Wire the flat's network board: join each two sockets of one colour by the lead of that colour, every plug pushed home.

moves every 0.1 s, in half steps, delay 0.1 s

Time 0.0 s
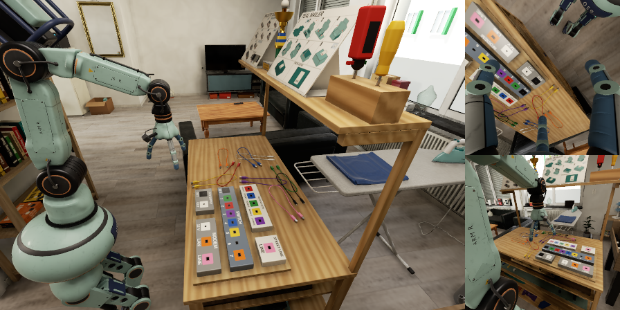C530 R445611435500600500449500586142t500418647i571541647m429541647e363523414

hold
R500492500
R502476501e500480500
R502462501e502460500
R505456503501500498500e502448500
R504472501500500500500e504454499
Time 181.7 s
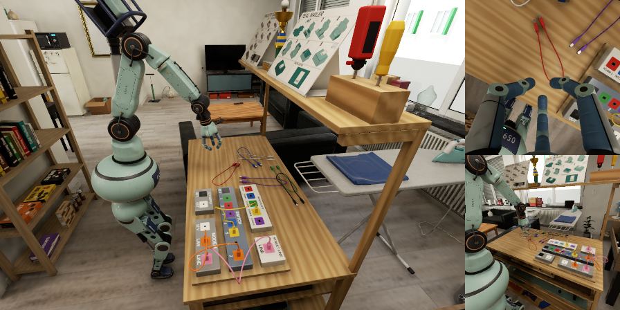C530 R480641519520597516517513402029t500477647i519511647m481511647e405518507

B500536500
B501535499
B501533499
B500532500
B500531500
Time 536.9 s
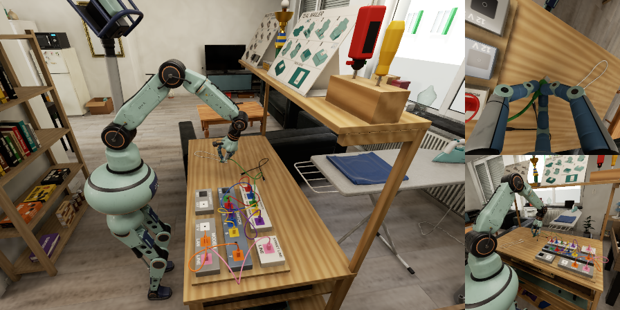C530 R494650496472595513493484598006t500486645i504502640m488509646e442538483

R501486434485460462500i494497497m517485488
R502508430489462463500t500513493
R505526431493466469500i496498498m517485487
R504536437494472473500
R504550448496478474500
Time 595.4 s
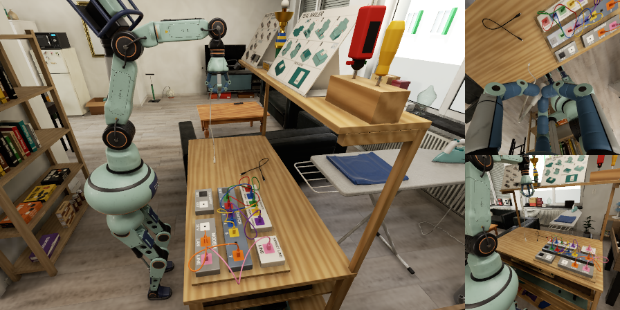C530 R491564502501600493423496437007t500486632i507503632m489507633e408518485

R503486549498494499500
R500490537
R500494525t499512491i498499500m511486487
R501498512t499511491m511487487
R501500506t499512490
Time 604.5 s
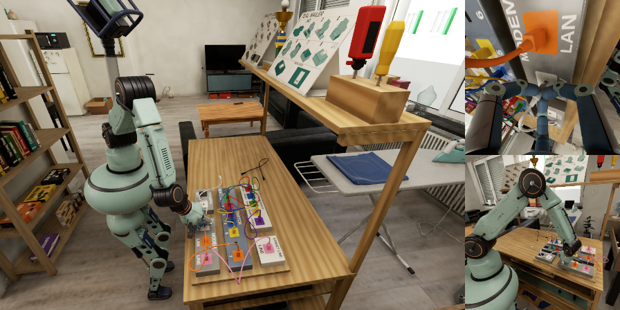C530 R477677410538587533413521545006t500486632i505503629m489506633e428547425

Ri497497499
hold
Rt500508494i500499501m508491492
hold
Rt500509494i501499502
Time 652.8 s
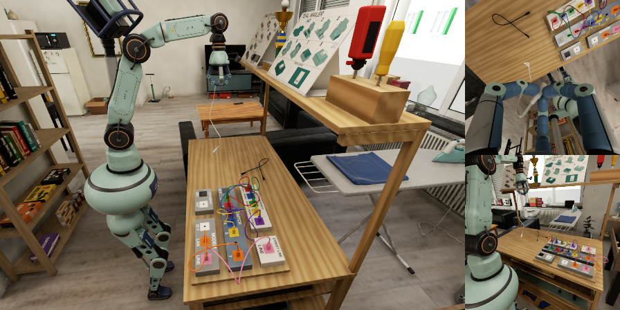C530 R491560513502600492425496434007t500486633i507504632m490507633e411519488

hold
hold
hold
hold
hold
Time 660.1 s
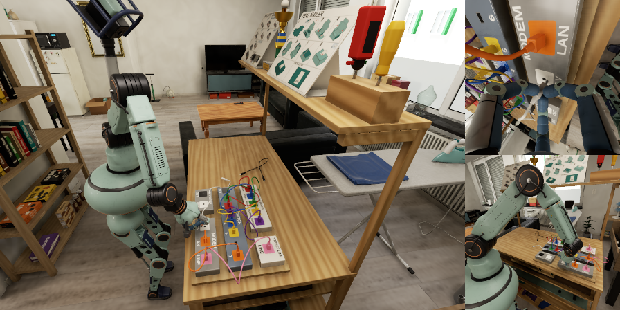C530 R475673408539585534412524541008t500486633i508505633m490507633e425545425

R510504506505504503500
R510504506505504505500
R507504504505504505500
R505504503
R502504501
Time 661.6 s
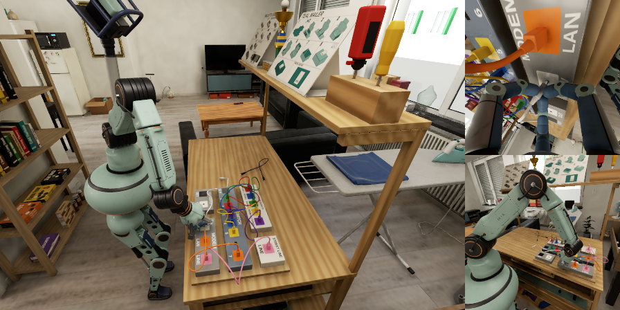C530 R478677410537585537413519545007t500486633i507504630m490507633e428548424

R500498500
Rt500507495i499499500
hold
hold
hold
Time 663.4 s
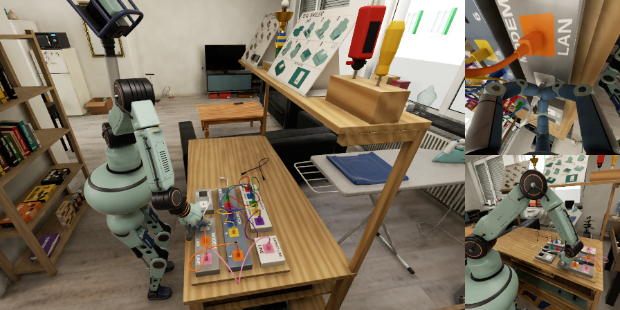C530 R476677409537585537413519545006t500485633i505503629m490507633e428548423

hold
Rt500510493i497498498m510490491
R500504500t500514490i491494493m515487485
R502506500t500516488i489493490m518485482
hold
R500508498i489493491
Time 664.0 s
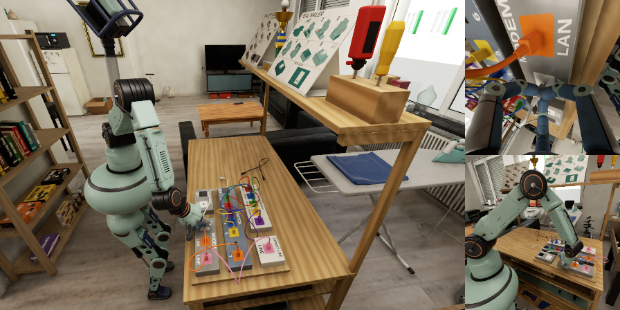C530 R477677409537585537413519545005t500485633i504502628m489507633e428548423

Rt500517486i493496496m518485481
Ri498499502m518485480
Ri501501506m517483480
Rt499518485i502501507
hold
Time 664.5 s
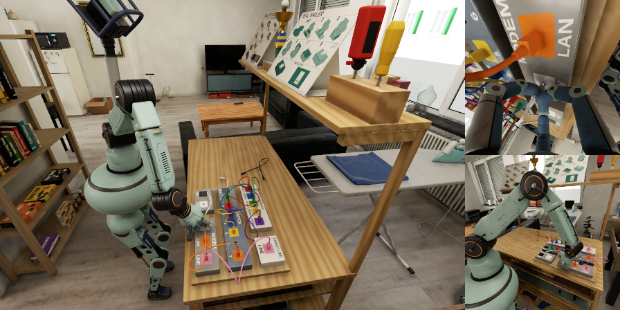C530 R477678409537585537413519545003t500485634i498498623m491507633e428549423

Rt499519483i503502506m517482479
hold
hold
hold
Rt500513490m513489487
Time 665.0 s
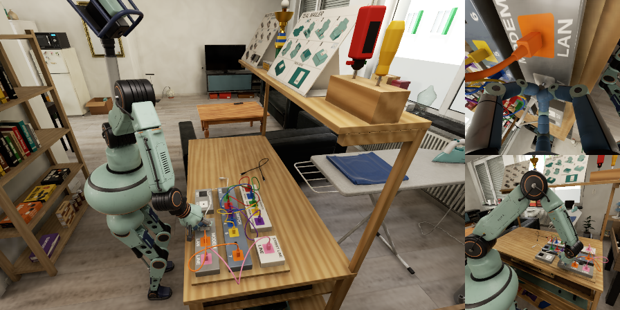C530 R477678409537585537413519545002t500485634i500499626m491508633e428549423

Rt500503498i500500501m503496498
Rt500498500i501501500m499501500
hold
Rt500501500i506504503m498500500
Rt500503499i508505505m499498499
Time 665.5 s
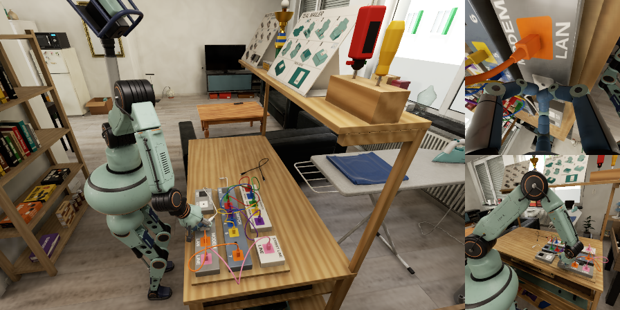C530 R476678409537585537413519545004t500484634i502500626m491508633e428549423

Ri507505506
Rt500502499i505504504
hold
Ri502502501
R500494500t500492500i508505501m492504500
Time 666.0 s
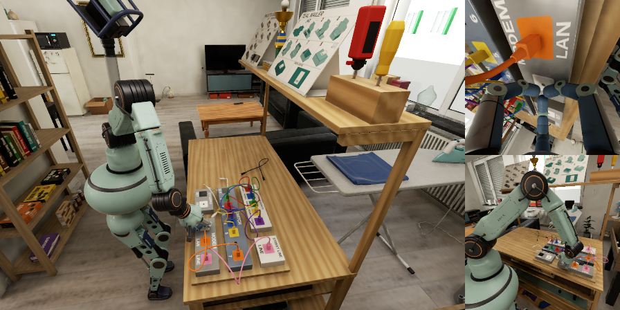C530 R476678409537585537413519545007t500487633i509505632m490506632e428549423

R500476502498500499500t500490500i510506501m490505500
R499452504495500495500
R499428506492500494500t500496500
R500414508489494490500
R501410514482482486500
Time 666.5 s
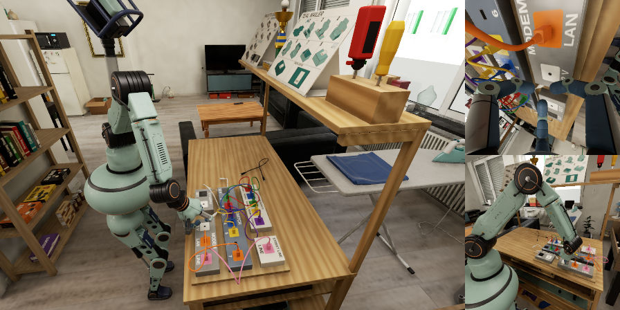C530 R477666410540585533413525543028t500478633i519511633m481511632e422538431

R504414518479468482500
R507428521477456481500
R508442525475450481500
R509456531477448483500
R510466535479446482500
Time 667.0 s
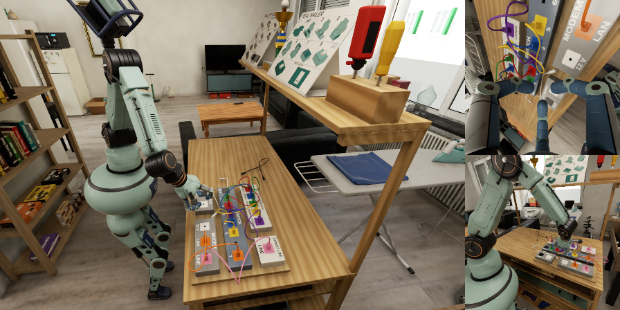C530 R478646415544585530411545504029t500477633i519511633m480511632e415527443

R513478538482444484500
R513486540482444486500
R513496540484444485500
R514500542486442485500
R513500538486444485500
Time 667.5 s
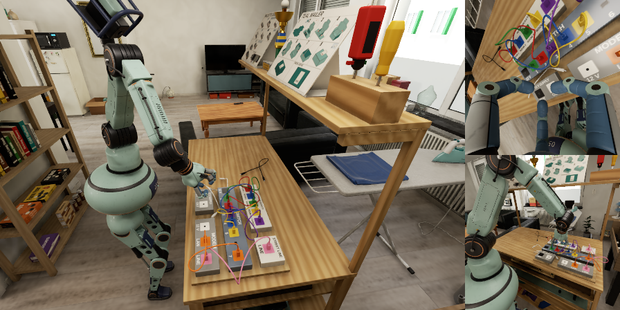C530 R481641426538584538430553452029t500477633i519511633m480511632e416526448

R513500538486442485500
R513500538488444484500
R513500538488444482500
R513500536488444482500
R512500534490444482500
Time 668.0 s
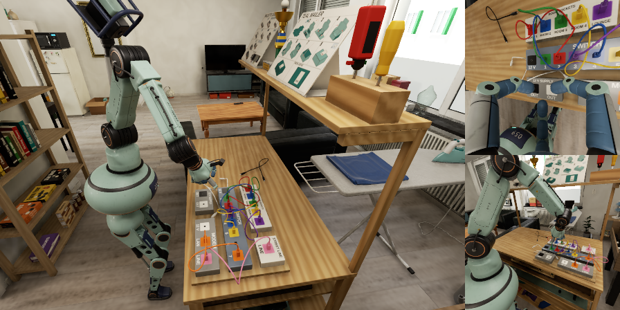C530 R485642438528585546480552417029t500477633i519511633m480511632e420527450

R513500536492442481500
R512500534491444479500
R512500534491444479500
R510500535493444479500
R512500534494444481500
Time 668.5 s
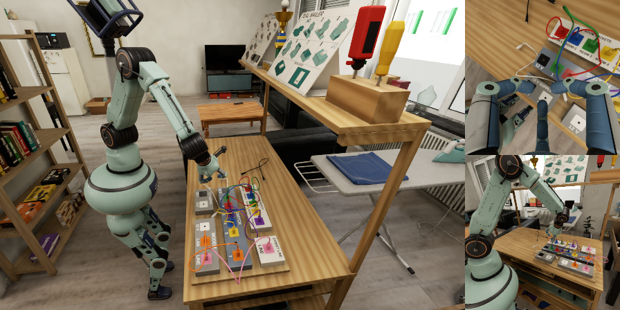C530 R488642447518585550530544415029t500477633i519511633m480511632e424529452

R512500534495444479500
R512500534495444479500
R512500534495444479500
R513500536497442478500
R513500536499444480500
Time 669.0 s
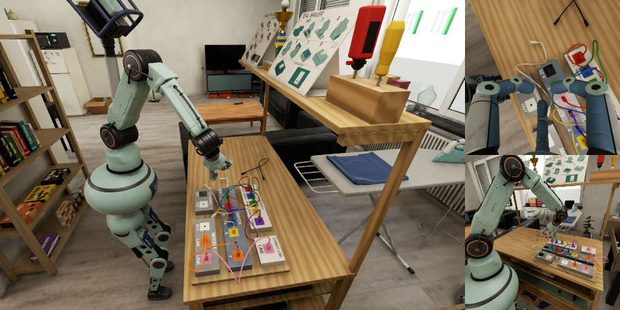C530 R490642456507585553577529443029t500477633i519511633m480511632e429531455

R510502535499444480500
R511504537499444480500
R511506537501442479500
R513508536501444479500
R513512536504444481500
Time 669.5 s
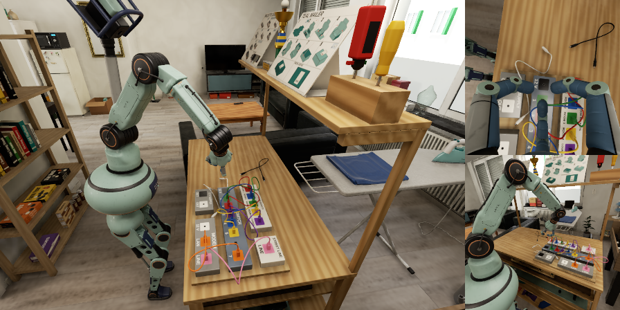C530 R493643466494585553599511492029t500477633i519511633m480511632e435534459

R513514536504444481500
R511516537506442480500
R509520539506442482500
R511524539508442482500
R511526537509444484500
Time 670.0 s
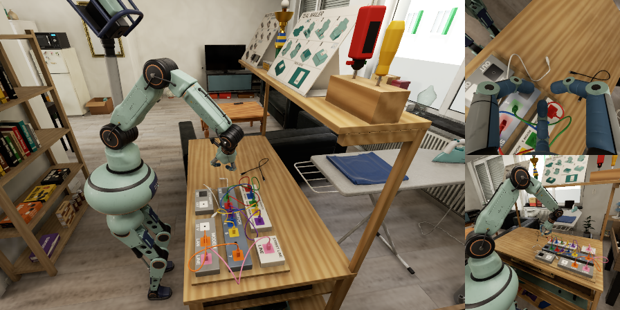C530 R496647476481584550589493545029t500477633i519511633m480511632e443540463

R511530537511444485500
R509536539511442485500
R510542541513444485500
R510546543514444489500
R510554543512452491500
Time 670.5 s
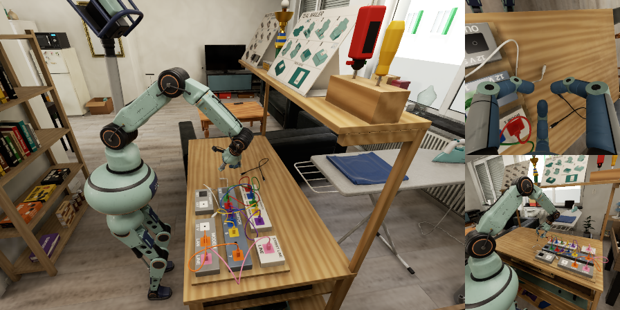C530 R498657487466583545551476582029t500477633i519511633m480511632e453551469

R508562543511460495500
R505560540506476501500
R505552532502490501500
R503538522500496502500
R501526514500498502500
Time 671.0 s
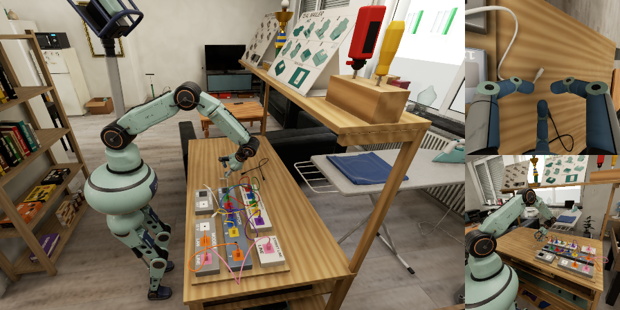C530 R499672497456580540528470591029t500477633i519511633m480511632e461564475

R502516508
R501508504
hold
R500500500
hold
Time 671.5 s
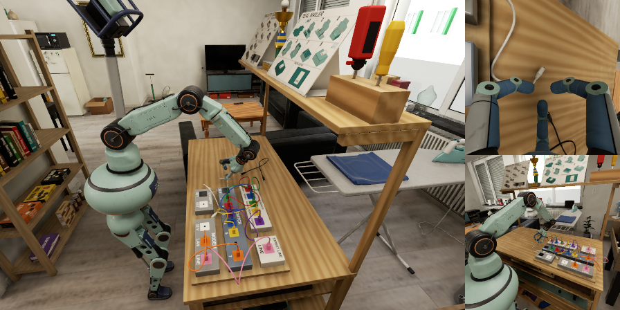C530 R499675499455580540528470591029t500477633i519511633m480511632e462566476

hold
R491512506500498500500
R482524512500496500500
R475534518498494500500
R474540520498494500500
R476542520500494500500
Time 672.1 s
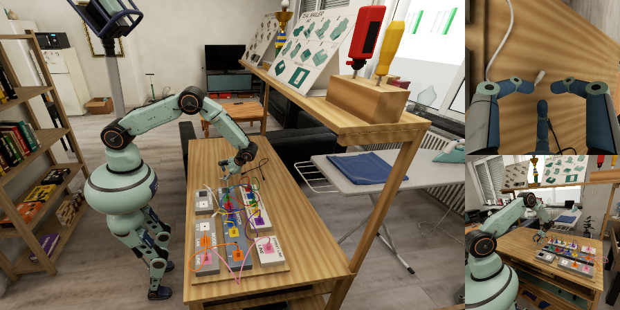C530 R495680502454580538525470592029t500477633i519511633m480511632e463568478

R479540517500496500500
R484532512500498500500
R488524509
R495512505
R498504500
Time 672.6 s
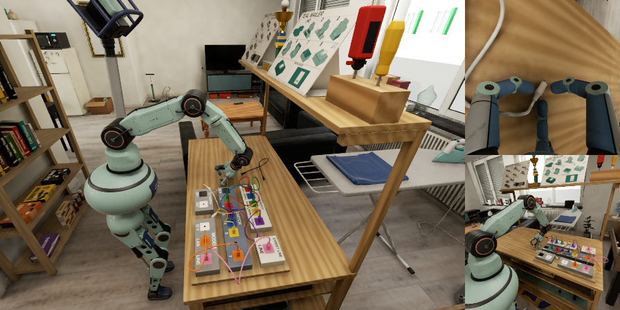C530 R491689505452580537522470593029t500477633i519511633m480511632e464572480

hold
hold
R500500500
R500504500
R500508502
R500510502
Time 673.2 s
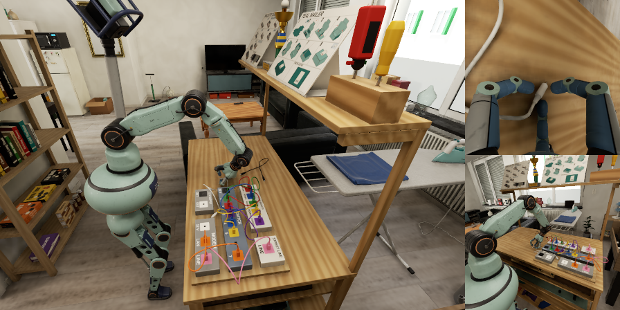C530 R491690505453580537522470593029t500477633i519511633m480511632e465572480

R500512500
R500500500
hold
hold
hold
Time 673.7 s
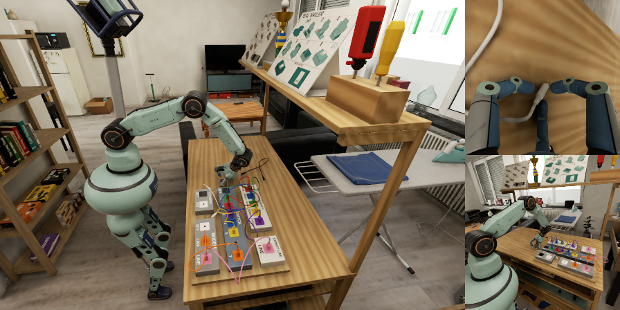C530 R491691505453580537522470593029t500478633i519511633m480511632e465573481

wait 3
R500504498
R500506498t500506500i495497500m505497500
R500506500t500501500i499499499m502499500
Rt500503499i496498498m503498498
Rt500505498i494496496m505497497
R500504502t500505498i493496496m506496496
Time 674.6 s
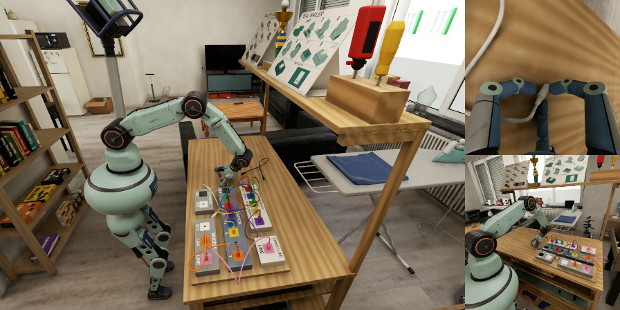C530 R491691505453580537522471593020t500482631i515509631m484509631e465573481

R500498502
R500490500t500503499i496498499m504498499
R500480500t500502500i498499500m502499500
R500476500t500500501i501501502m499500502
R500480500t500501501i501501502
